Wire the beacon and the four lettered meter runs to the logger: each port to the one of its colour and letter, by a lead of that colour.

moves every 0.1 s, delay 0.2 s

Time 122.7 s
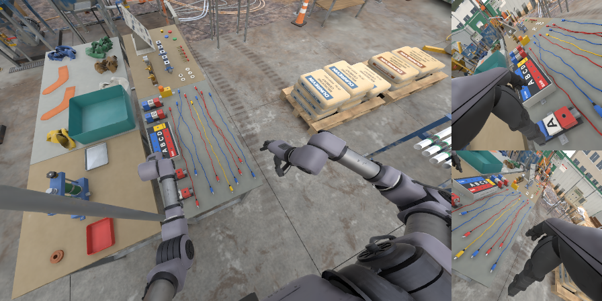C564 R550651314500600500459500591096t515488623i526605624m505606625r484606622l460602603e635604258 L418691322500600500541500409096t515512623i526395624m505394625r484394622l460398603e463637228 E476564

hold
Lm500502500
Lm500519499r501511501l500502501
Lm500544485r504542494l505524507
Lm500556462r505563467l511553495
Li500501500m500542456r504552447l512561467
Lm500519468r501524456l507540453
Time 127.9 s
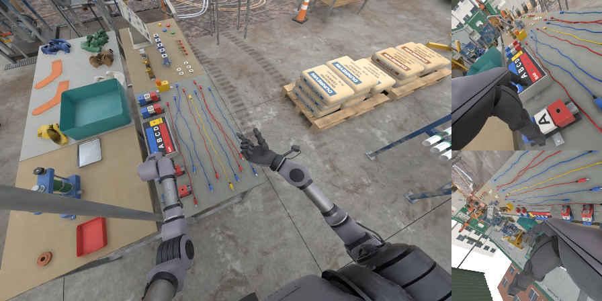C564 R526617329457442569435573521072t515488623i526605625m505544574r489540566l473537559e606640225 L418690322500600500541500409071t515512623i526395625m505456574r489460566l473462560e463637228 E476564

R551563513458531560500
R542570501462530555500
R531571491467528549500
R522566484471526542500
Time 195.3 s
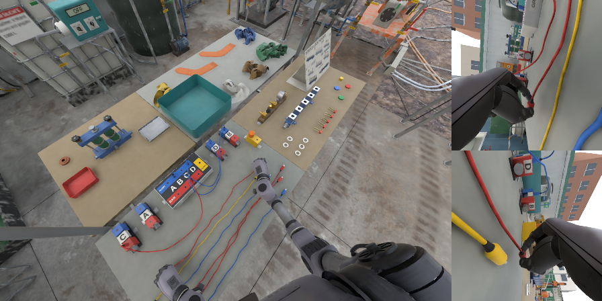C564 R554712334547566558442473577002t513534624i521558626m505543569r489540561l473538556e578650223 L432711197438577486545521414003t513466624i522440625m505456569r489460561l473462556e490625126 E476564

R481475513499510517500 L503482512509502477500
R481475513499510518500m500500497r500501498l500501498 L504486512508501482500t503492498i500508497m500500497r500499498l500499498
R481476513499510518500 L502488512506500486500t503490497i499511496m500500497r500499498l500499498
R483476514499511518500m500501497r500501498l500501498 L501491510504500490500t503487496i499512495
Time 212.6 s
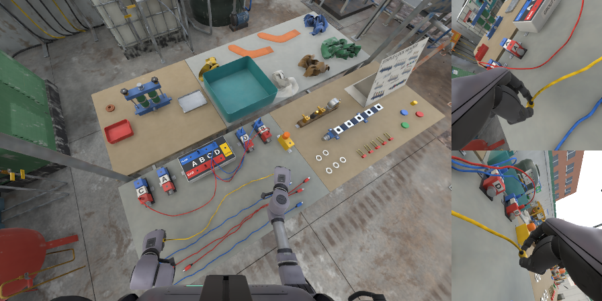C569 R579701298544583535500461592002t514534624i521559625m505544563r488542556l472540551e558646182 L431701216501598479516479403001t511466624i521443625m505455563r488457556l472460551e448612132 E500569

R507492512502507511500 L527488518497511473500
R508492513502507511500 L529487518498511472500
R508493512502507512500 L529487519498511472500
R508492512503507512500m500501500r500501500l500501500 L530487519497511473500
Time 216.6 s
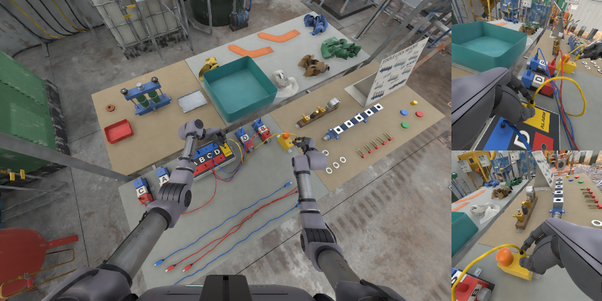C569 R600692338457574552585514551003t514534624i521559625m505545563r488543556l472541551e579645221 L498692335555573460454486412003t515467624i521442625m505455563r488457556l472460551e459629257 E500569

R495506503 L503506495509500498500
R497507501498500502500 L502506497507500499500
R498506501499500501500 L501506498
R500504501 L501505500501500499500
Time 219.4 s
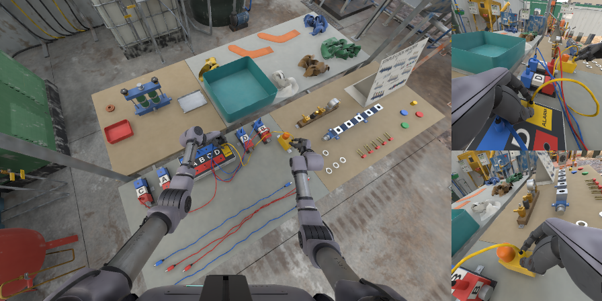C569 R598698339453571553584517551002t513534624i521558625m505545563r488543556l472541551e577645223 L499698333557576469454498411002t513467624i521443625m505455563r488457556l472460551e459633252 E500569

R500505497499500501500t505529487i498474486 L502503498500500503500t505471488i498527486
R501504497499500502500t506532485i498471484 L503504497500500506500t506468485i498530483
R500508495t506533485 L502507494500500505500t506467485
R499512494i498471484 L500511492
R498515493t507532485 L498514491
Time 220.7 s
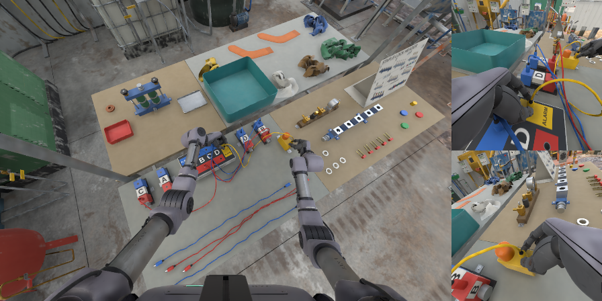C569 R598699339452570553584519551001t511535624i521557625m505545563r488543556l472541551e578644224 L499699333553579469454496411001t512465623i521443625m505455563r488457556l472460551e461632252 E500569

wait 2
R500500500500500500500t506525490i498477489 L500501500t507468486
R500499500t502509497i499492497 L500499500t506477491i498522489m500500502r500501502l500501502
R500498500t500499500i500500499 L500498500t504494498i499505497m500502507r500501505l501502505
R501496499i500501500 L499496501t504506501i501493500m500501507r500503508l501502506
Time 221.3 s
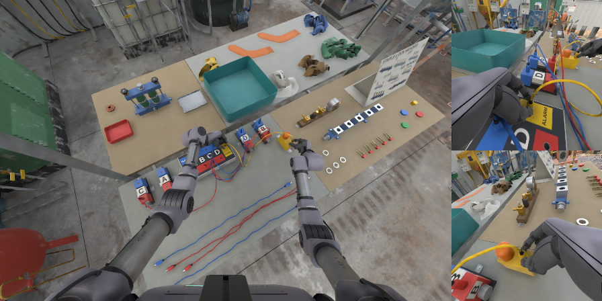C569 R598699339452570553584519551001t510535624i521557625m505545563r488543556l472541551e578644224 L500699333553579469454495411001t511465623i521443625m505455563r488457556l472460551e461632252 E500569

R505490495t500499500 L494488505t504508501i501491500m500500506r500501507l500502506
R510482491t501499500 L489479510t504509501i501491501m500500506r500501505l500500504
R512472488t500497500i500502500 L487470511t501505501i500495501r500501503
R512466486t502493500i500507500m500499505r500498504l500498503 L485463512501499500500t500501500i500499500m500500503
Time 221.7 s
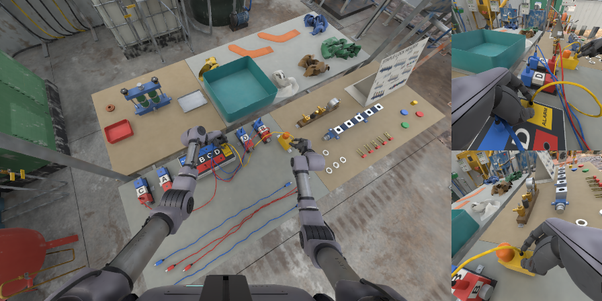C569 R599696338452570553584519551003t510534624i521559625m505545563r488543556l472541551e580644221 L498695334553579469454496411010t515471624i522436625m505456570r489459564l473463558e460633252 E500569

R510470483499498496500t503494500m500498507r500499505l501497505 L477466515504494503500i500501500
R508480479497497492500m500498508r500499505l501498506 L465475518507488507500
R506490472495496488500t502499501m500500506r500499505l500499505 L453486515510483511500i500501500
R506496467494495485500t502500501i500501501m500501504r500499505 L446493510511480513500
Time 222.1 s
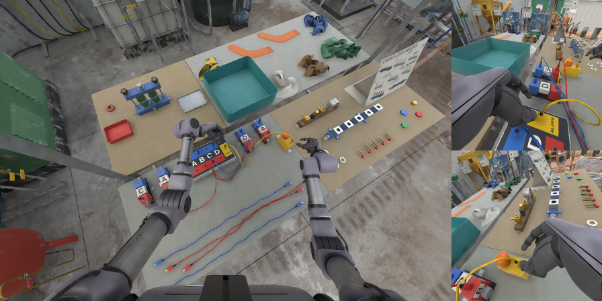C569 R604684330455573551584515553012t513527624i522565625m505543570r488542561l473538556e588643212 L488681341551583477462498408013t515474624i522433626m505457574r489460566l473462559e457634250 E500569

R506502465493495484500r500499504l500500502 L445501500510478514500
R506504465493495484500t501500500 L443503492510477515500
R506505465493495484500m500500501 L444505483509478515500
R505506464493494484500 L446505476509479515500
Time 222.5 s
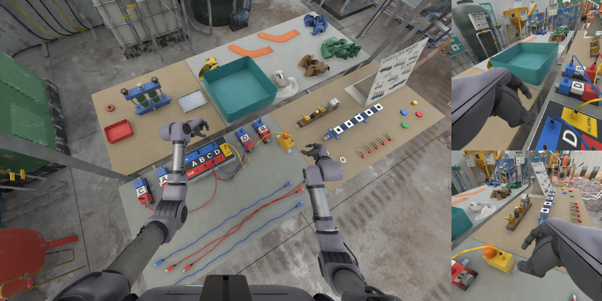C569 R607683318467585542582504557013t515527625i522566626m505544573r489541565l473538559e590643200 L468680344539592501487506401013t515473624i522434626m505457574r489460566l473462559e454641238 E500569

R505507465493494484500 L449504468508480515500
R505508465493495484500 L451502462508481515500
R505508465493495485500 L455501456507483515500
R504509464493495485500 L458500452506484516500
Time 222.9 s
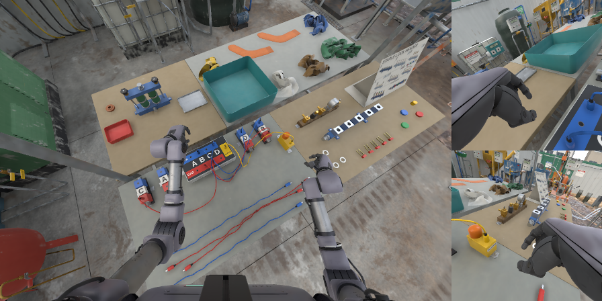C569 R610686303485594532577491563013t515527624i522566626m505544574r489540566l473538559e591641189 L445681334517596520513518403013t515473624i522434626m505457574r489460566l473462559e452647219 E500569

R505509464493495485500 L464498448505486516500
R505509465493495485500 L469495446505488516500
R505509465493494484500 L473493443504489517500
R504509464493494485500 L478493441503491517500
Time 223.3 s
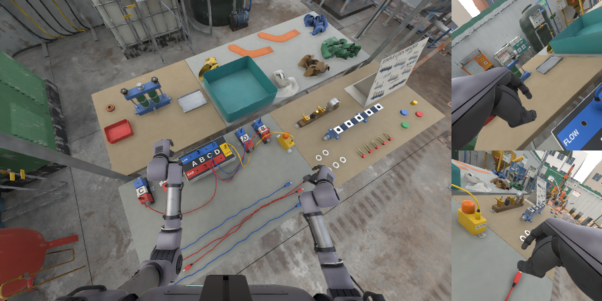C569 R613689288504598522569482570013t515527624i522566626m505544574r489540566l473538559e590638177 L427679315491595530528531409013t515473624i522434626m505457574r489460566l473462559e452649196 E500569

R504510464493495485500 L483492441502493517500
R505510464493495485500 L488491438501495518500
R504511464492495485500 L494492437500497518500
R505510464492495485500 L500494438498499518500
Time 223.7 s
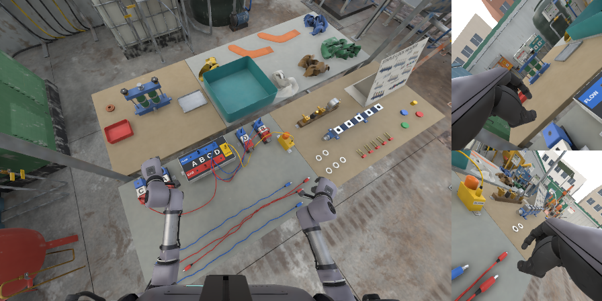C569 R616693273524596513559475577013t515527624i522566626m505544574r489540566l473538559e588635167 L418675292465588531530542414013t515473624i522434626m505457574r489460566l473462559e453643172 E500569

R504510465493495486500 L505497440496501518500
R505511465493495486500 L510501441495504518500
R505511464493495485500 L516509441493507516500
R504511465493495486500 L519515444492508514500
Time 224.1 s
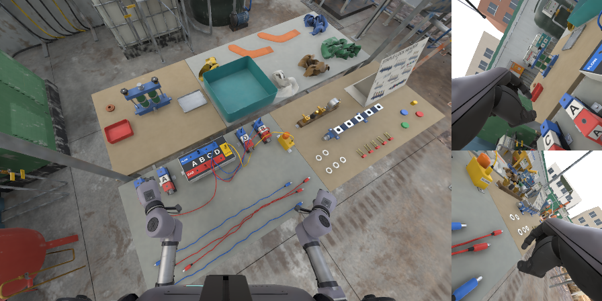C569 R618697258543590506547472584013t515527624i522566626m505544574r489540566l473538559e586630158 L418672266444577529519546413013t515473624i522434626m505457574r489460566l473462559e454630149 E500569

R504511465493494486500 L523523445491510513500
R505512466493495486500 L524530447491511511500
R505512467493495486500 L523538449490512509500
R504511471494496488500 L520542454491512507500
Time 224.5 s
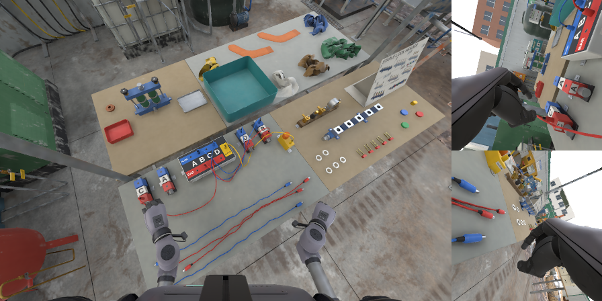C569 R621701243561579501534472590013t515527624i522566626m505544574r489540566l473538559e585626151 L425677244432568529500539408013t515473624i522434626m505457574r489460566l473462559e453615135 E500569

R503511475494496490500 L516545460492511506500
R503510480495497492500 L511542469494509504500
R502509485497497494500 L506537480495507502500
R501509490498498496500 L503528489497504501500
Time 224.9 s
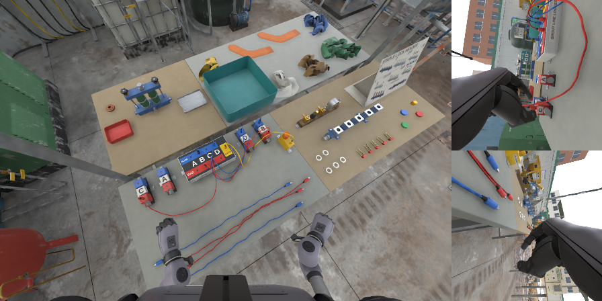C569 R623706231574567499524476594013t515527624i522566626m505544574r489540566l473538559e584624149 L433695226430563533480527406013t515473624i522434626m505457574r489460566l473462559e449612132 E500569

R500506495 L501515496
L500506499499501500500
R500500500500500500500
hold
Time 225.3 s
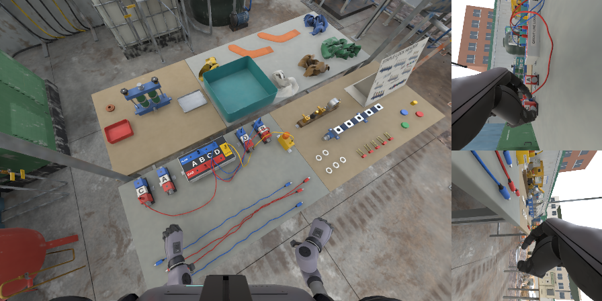C569 R624708228577564499521476595013t515527624i522566626m505544574r489540566l473538559e583624149 L434703223430563534477524406013t515473624i522434626m505457574r489460566l473462559e448615134 E500569

B500500501
B499500507
B497499519
B495499533
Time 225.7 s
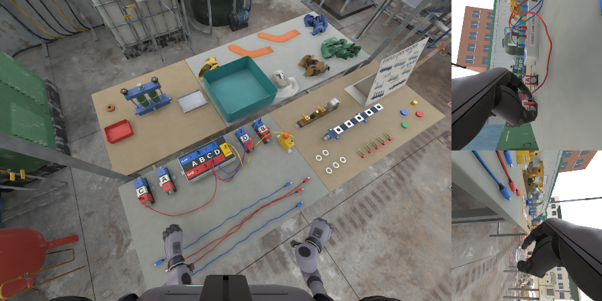C569 R624708228577564499521476595013t515527624i522566626m505544574r489540566l473538559e583624149 L434703223431564534476524406013t515473624i522434626m505457574r489460566l473462559e448615134 E500569

B493498546
B492498558
B490498569
B489498575
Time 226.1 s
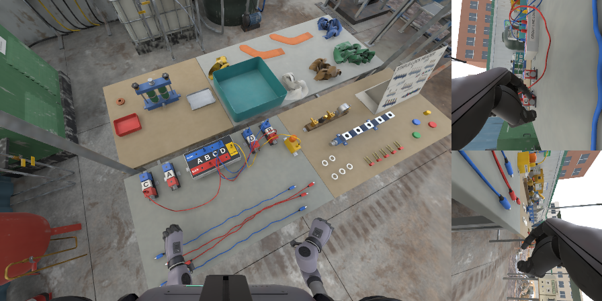C569 R623708228577564499521476595013t515527624i522566626m505544574r489540566l473538559e584624150 L434703223431564534476524406013t515473624i522434626m505457574r489460566l473462559e449615132 E500569

B489497579
B489497578
B489497577
L500500500 B490497572
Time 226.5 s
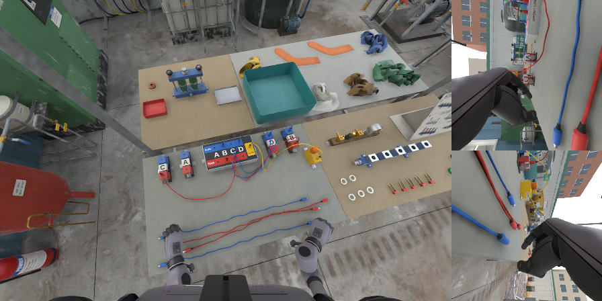C569 R623708228577564499521476595013t515527624i522566626m505544574r489540566l473538559e585624151 L434703223431564534476524406013t515473624i522434626m505457574r489460566l473462559e449615132 E500569

R500500500500500500500 B491497565
B492498558
B493499545
B495499532
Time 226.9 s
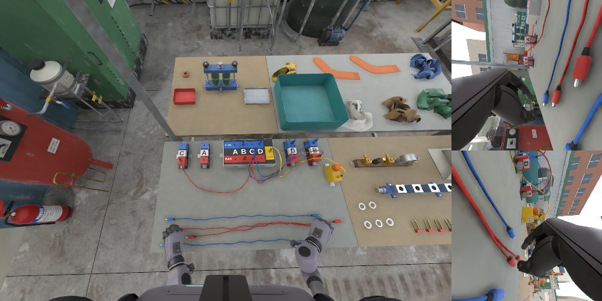C569 R624708228577564499521476595013t515527624i522566626m505544574r489540566l473538559e584624150 L434703223431564534476524406013t515473624i522434626m505457574r489460566l473462559e448615133 E500569

B497499518
hold
hold
hold
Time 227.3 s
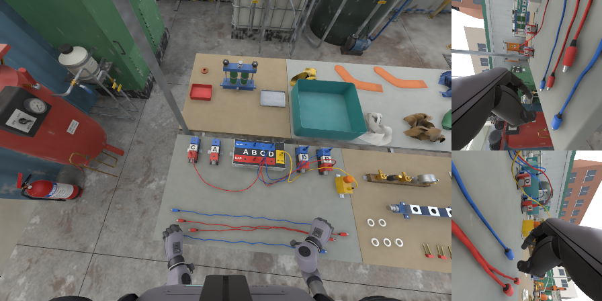C569 R624708228577564499521476595013t515527624i522566626m505544574r489540566l473538559e583624149 L434703223431564534476524406013t515473624i522434626m505457574r489460566l473462559e447615134 E500569

hold
hold
L501499509
L502498520
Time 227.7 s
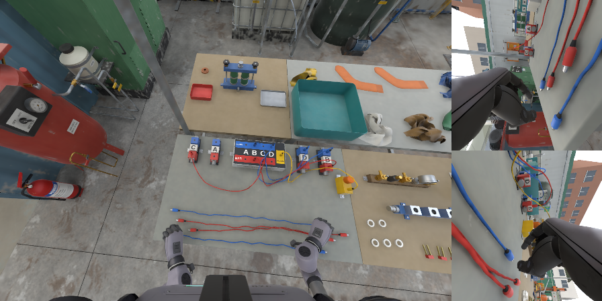C569 R624708228577564499521476595013t515527624i522566626m505544574r489540566l473538559e583624149 L434703223431564534476524406013t515473624i522434626m505457574r489460566l473462559e447615134 E500569

R500499501 L503497532
L504499538
R500499501 L504503540500499500500
L504507535
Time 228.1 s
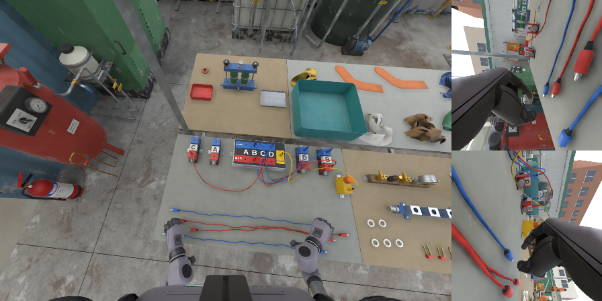C569 R624708228577564499521476595013t515527624i522566626m505544574r489540566l473538559e583624149 L435702234431564534476524406013t515473624i522434626m505457574r489460566l473462559e450620138 E500569

L503511523
R500500500500500499500 L501513511
L500510504
L500505502
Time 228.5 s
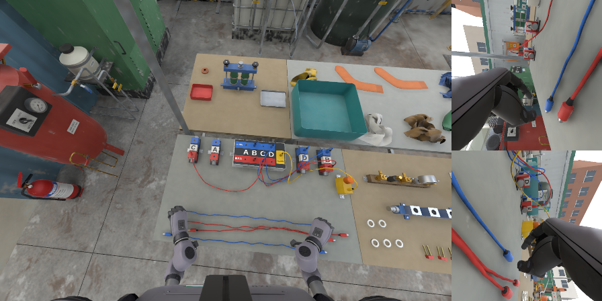C569 R624707228577564499521476595013t515527624i522566626m505544574r489540566l473538559e583624149 L436706245430564533477523406013t515473624i522434626m505457574r489460566l473462559e452627146 E500569

hold
hold
L500500500
hold
hold
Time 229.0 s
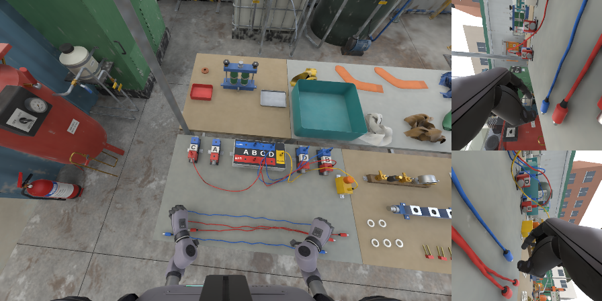C569 R624707228577563499521476595013t515527624i522566626m505544574r489540566l473538559e583624149 L436708245430564533477524406013t515473624i522434626m505457574r489460566l473462559e451628147 E500569

R500508500 L500508500
R500516501499500501500 L500515500500501500500
R500519501 L499518501
R499517501 L499517500
R500513500 L500513500
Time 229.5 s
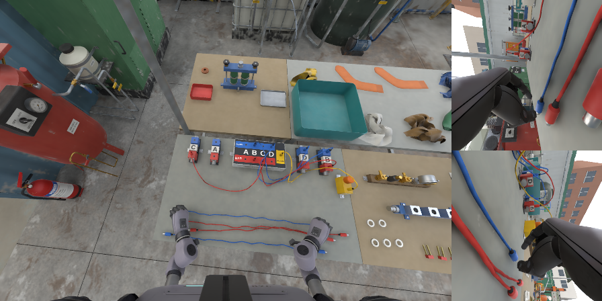C569 R624712229577564498521477595013t515527624i522566626m505544574r489540566l473538559e582627151 L436712245431564534476524406013t515473624i522434626m505457574r489460566l473462559e450630149 E500569

R500509500 L500509499
L500504500
R500503499 L500503500
Rt503499501
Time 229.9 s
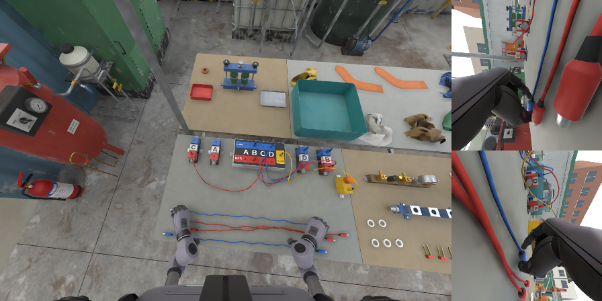C569 R623716229577564498521477595012t512528624i522566626m505544574r489540566l473538559e581629153 L436716245430564534476524406012t513472624i522434626m505457574r489460566l473462559e450632151 E500569

Rt504498501 Lt503501501
Rt504500501i500497500 Lt503500501i500502500
R501501500t503504500i499494499 L499501500t503496501i500505500
R501500500t503505500i499494499 L499500500t503495500
Rt503505500i499494500 Lt503495500i500505500
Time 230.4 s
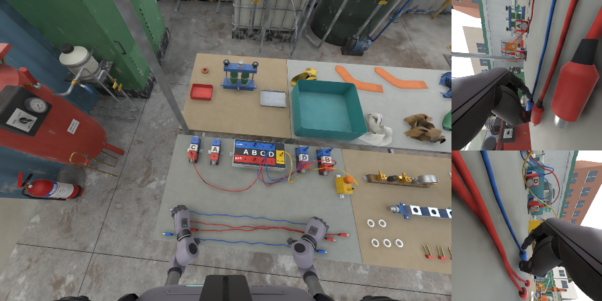C569 R623716228577564498521478595010t512529624i522564626m505544574r489540566l473538559e581629153 L436716245430564533476523406010t512472624i522436626m505457574r489460566l473462559e450632152 E500569

Rt503505500 Lt502494500i499505500
R500500500t502502500i499496500 L500500501t502495500i500505500
R499499500t503507498i500494497m500500499 L501499500t502496499i500505499
R498497500t503514495i499487494m500500497r500500497l500500498 L502497500t503488496i499512495m500500497r500500498l500500498
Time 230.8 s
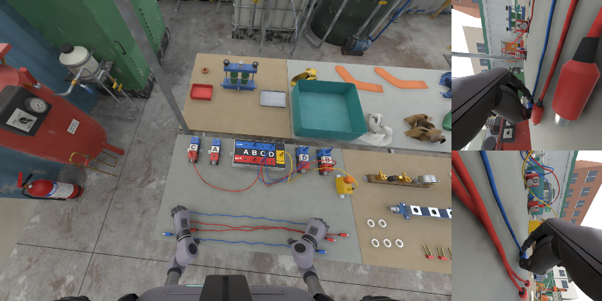C569 R623716229577564498521477595004t513532625i521559626m505544574r489540566l473538559e581629153 L436716245431564534476523406004t513468625i522440626m505457574r489460566l473462559e450632151 E500569

R496494500t503518494i499484493 L502494501t503482493i499517492r500500497
R491488501500500502500t501510497i499491497m500500497r500500497l500500497 L498488506499499496500t502489496i499510496m500500497l500500497
R483483503499499506500t502507498i499493497m500500497r500500497 L493482512499498492500t502491497i499507497m500500497r500500497
R470478508498497511500t503507498m500500497l500500498 L487478520499498487500t504492498m500500497r500500497l500500498
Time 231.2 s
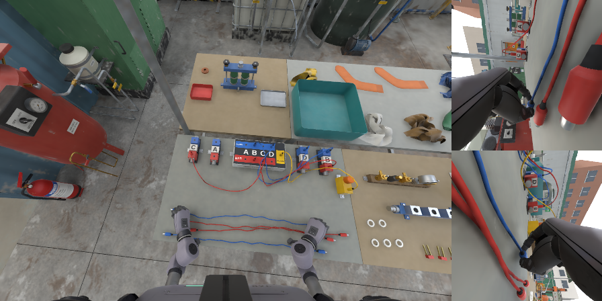C569 R622713229576565498521478595002t512534624i521558625m505544571r489540563l473538557e580628151 L437714246432565533477523406002t512466624i521442625m505456571r489460563l473462557e450631150 E500569

R460475512496496515500m500500497r500500497l500500498 L485478526499497484500m500500497l500500498
R455474517496496518500m500500497r500501497l500500498 L485479528499497483500m500500497r500500497l500500498
R457475521496495519500t502509497i499491497m500500497l500501498 L488482527499497485500t503489497i500509497m500500497l500499498
R463477522497495517500t502508498i499492498m500500497r500501497l500501498 L491486523499498488500t502487496i499511496m500500497r500499497l500499498
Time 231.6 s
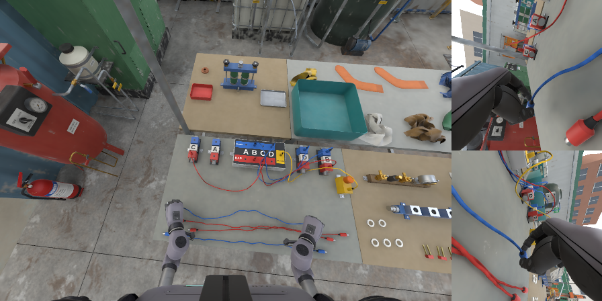C569 R606704233562578498521486597003t513534624i521558625m505544567r488541559l473538554e574623144 L431705255446579529486526404003t513467624i521442625m505456568r489460560l473462555e447631150 E500569

R468479521497496515500m500500497l500501498 L493488519499498490500t503485495i499513495m500500497l500499498
R470480523497497515500r500501498l500501498 L494489517499498491500t504483494i499515494r500499498l500499498
R470480526497496515500t502509498i499491497m500501498 L495490515499498492500t505481493i499516493m500499498r500499499
R469477532497495517500t502508498i499492497r500501499l500501499 L497491516499499492500i499517492r500499499l500499499
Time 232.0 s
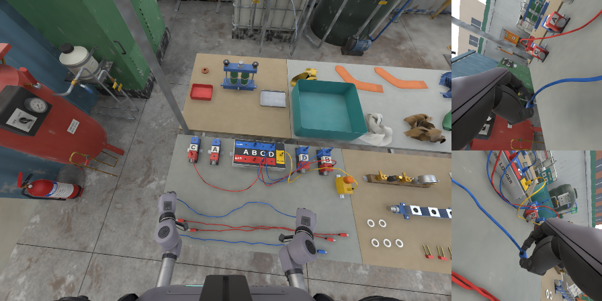C569 R591696242542591497518495598003t513534624i521558625m505544564r488542556l473539552e560625144 L429700263458587527492526404002t513466624i521442625m505456564r488459557l472461552e449634154 E500569

R467474537496495519500t502509498i499491497 L497490516499499492500m500499499r500499499
R466473543496494521500t503511497i499489496 L497487521499498490500r500499499
R467472547496494521500t503513496i499487495 L497484527499498487500
R470472552496494522500t503515495i499485494 L499478538498498482500t505483494i499515494
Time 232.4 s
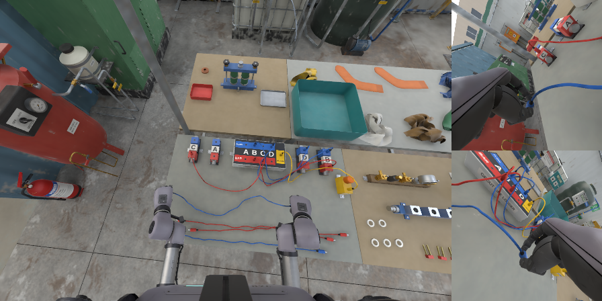C569 R577686256518598495511503599003t513534624i521558625m505545563r488543555l472540551e551634156 L427696270469592526497526403002t512466623i521442624m505455563r488458556l472460551e454637159 E500569

R473473555496494522500t504517494i499484493 L501473546497498479500t505485495i499513495
R478475557496494521500t504519493i498482492 L505470551497498477500t506483494i499515494
R481476560496495521500 L509471553497498476500t506485495i499513495
R485480562496495520500 L512473554496498476500t506483495i499516494
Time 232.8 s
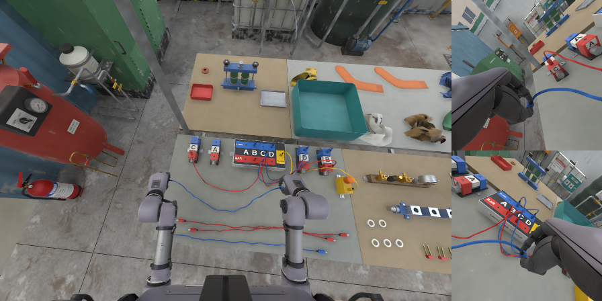C569 R564675278489599490500510600002t512535624i521558625m505545563r488543555l472540551e559646182 L429687288495597522507523403002t512466623i521442625m505455563r488457556l472460551e444644174 E500569

R489484562496495519500 L515476554495499477500t506481493i499518492
R494489565496495519500 L518479556495499477500
R497495567496496520500 L521484557494500478500
R502505566497496519500 L523493556493500478500i499517493
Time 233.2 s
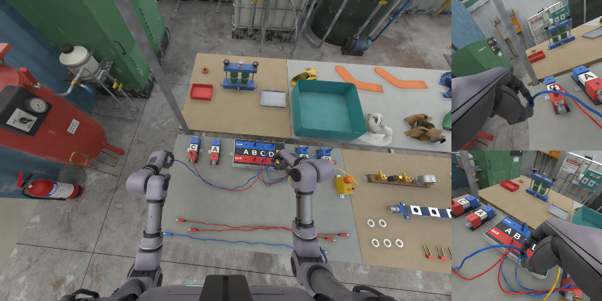C569 R557668303464592483488514598001t511535623i521558625m505545563r488543555l472540551e573647211 L436676310527595517515513402002t512466624i521442625m505455563r488457556l472460551e436648199 E500569

R505516562497496517500t507517494 L523502556492500478500
R508529552497497514500 L521514552491500479500
R510540543497498512500 L519525548491501481500
R510545529498499509500 L513533536493500486500
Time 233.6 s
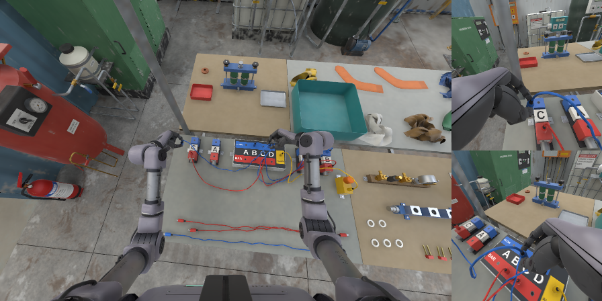C569 R557672327445580475477514596001t512535623i521558625m505545563r488543555l472540551e579640236 L446676332555583506516497401002t512465624i521442625m505455563r488457556l472460551e435646225 E500569

R509545517499500505500 L508536524495500490500
R506538507499501502500 L504532512497500495500
R504529503 L501525506
R503516502 L500514502500499500500
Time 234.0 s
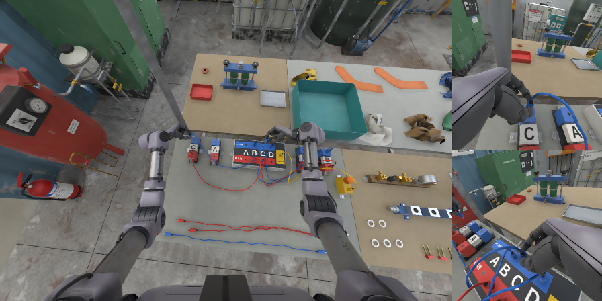C569 R559688336438573472473514595002t512535623i521558625m505545563r488543555l472540551e578633250 L451689344568574499513486402002t512465624i521442625m505455563r488457556l472460551e436640241 E500569

R502508500 L500507500t506485495i499515494
R501503500500500500500t504513496i499486495 Lt505491498i499509497
R501501500500500500500t504508498i499491497 Lt505493498i499507497
hold
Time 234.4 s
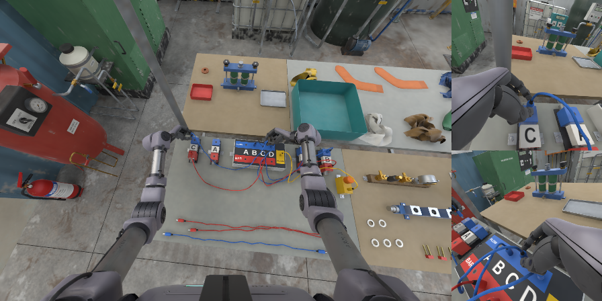C569 R560693336438573472474514595002t512535624i521558625m505545563r488543555l472540551e578631252 L451692345568573499514486402002t513466624i521442625m505455563r488457556l472460551e436639242 E500569

hold
Lt502491498i499507498
hold
R500500500
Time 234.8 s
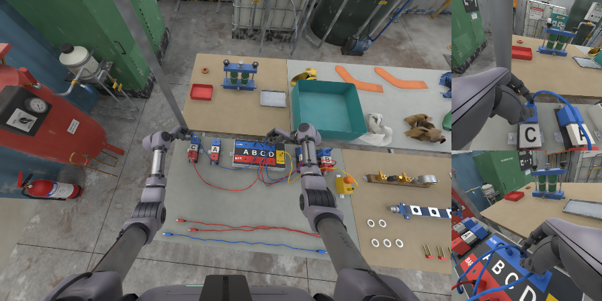C569 R560693336438573472474514595003t513534624i521558625m505545563r488543555l472540551e578631252 L451692344568574499514486402003t515467624i521441625m505455563r488457556l472460551e436639242 E500569

R497502499498500499500 L502502500504500500500
R495504498496500499500 L504504500508500499500
R495505498496500499500 L504506498508500499500
R496505498497500499500 L503505499507500500500
